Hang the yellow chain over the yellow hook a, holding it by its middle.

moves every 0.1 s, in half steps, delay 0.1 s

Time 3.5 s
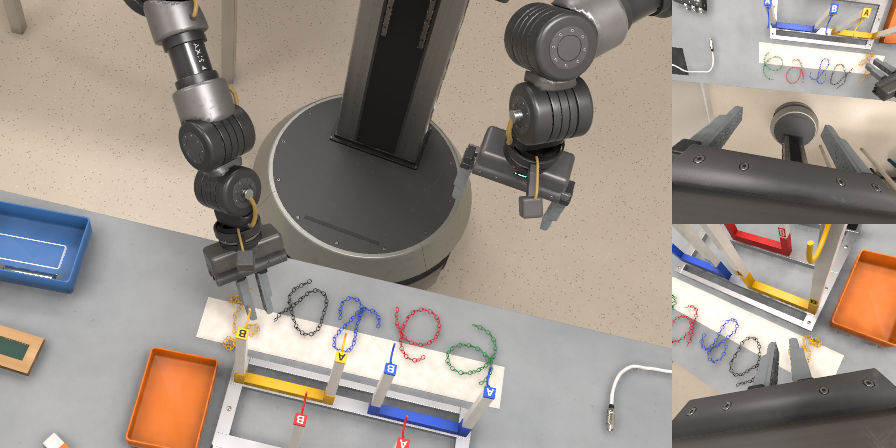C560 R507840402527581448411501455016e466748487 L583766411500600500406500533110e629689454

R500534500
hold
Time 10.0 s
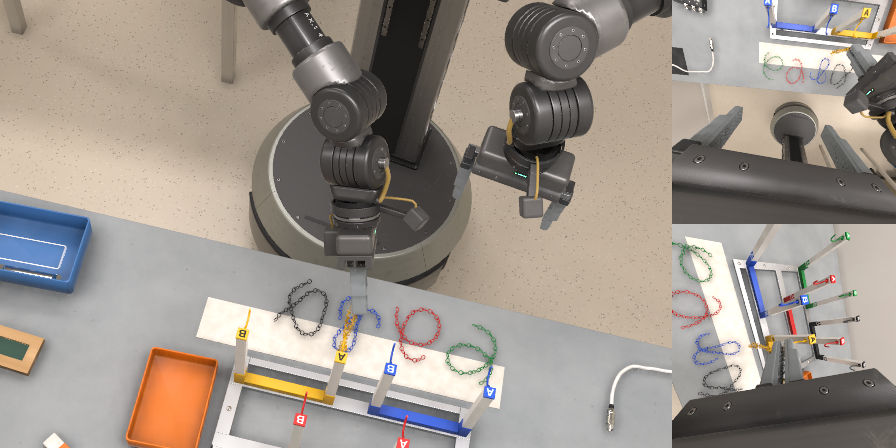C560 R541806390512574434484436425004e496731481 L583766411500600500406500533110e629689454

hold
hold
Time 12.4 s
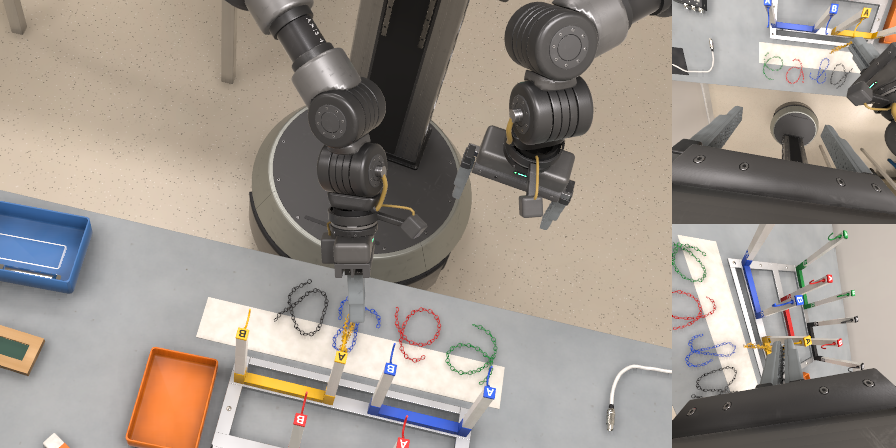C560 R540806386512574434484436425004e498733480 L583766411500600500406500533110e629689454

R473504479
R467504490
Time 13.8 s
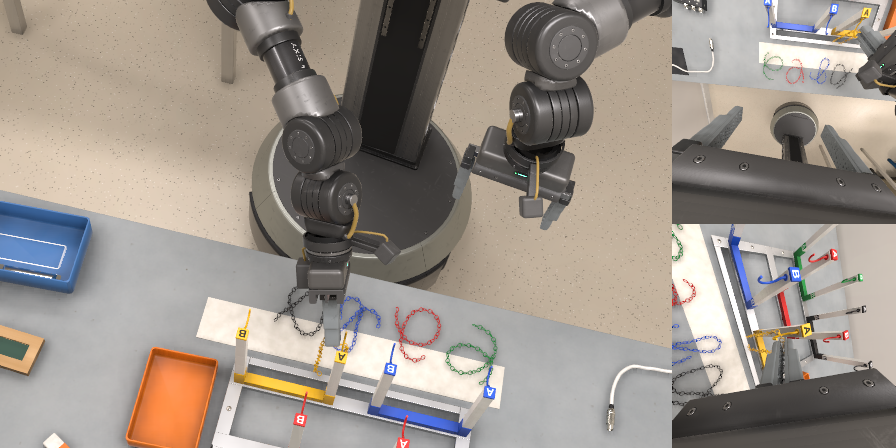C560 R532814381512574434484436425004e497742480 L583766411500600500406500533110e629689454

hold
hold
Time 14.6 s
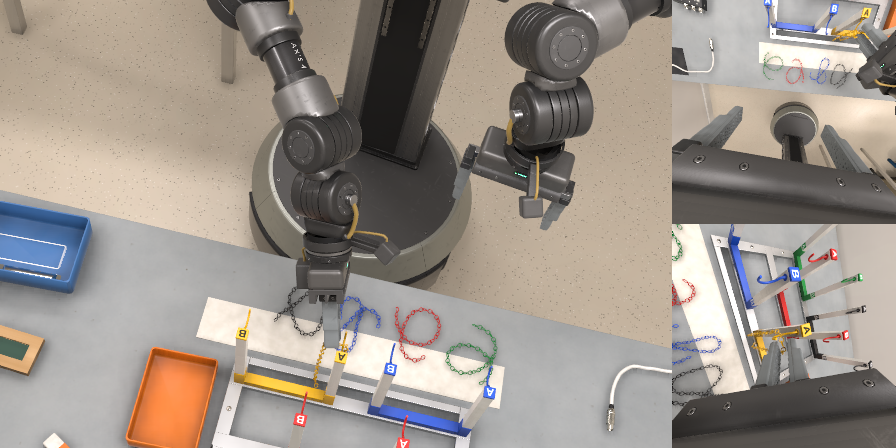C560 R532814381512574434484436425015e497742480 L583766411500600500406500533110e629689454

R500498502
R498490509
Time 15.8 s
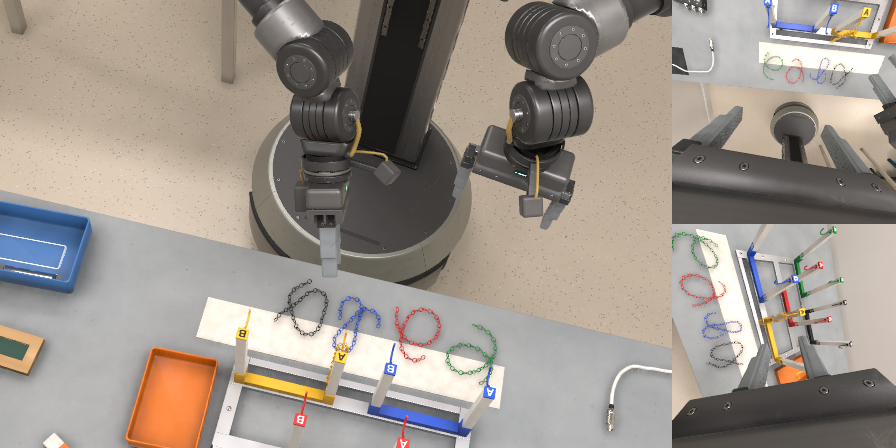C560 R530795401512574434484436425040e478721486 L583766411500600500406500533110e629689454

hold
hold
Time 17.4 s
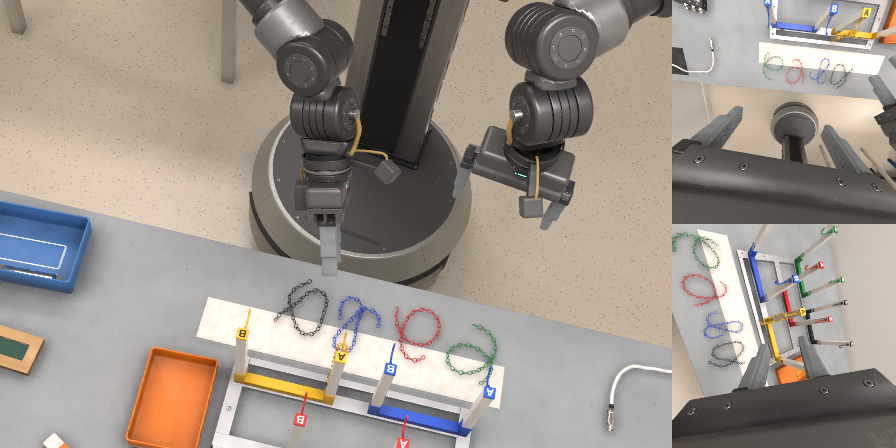C560 R530795401512574434484436425040e478721486 L583766411500600500406500533110e629689454

hold
hold
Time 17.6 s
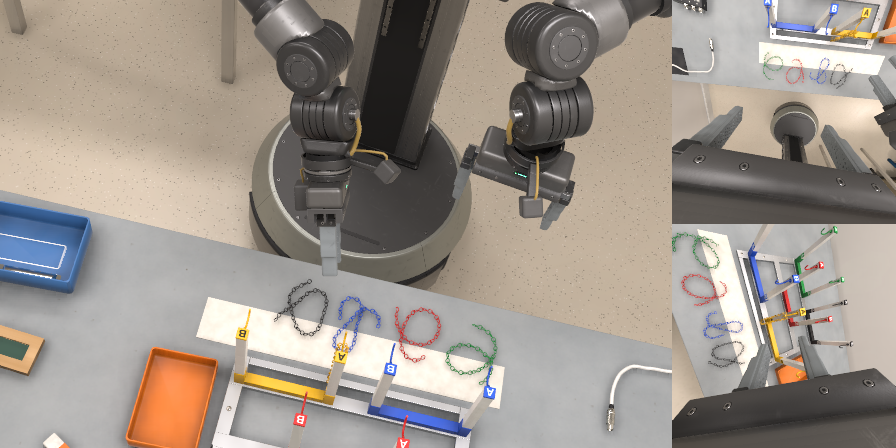C560 R530795401512574434484436425040e478721486 L583766411500600500406500533110e629689454

done
